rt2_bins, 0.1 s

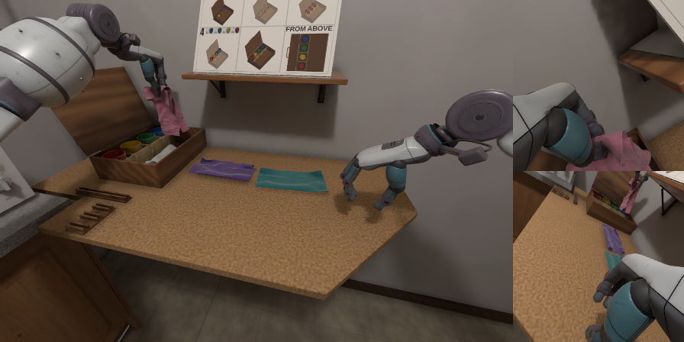R 681 -183 1007, 0 0 -100, 46 89 0, 40, tips 21 28 153, 30 88 155, 6 88 154. L 973 494 1190, 25 -2 -97, -97 7 -25, 0, tips 20 -43 155, 29 -62 155, 6 -60 155. Base. Head 10 32. Camera 248 15 1327, 84 14 -52, 17 -99 0

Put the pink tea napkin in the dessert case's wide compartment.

0 128 128 128 128 128 128 170 128 128 128 128 128 128 128 128 128 136 130 127 128 128 128 255 128 128 128 128 128 128 128 128 128 128 128 128 128 128
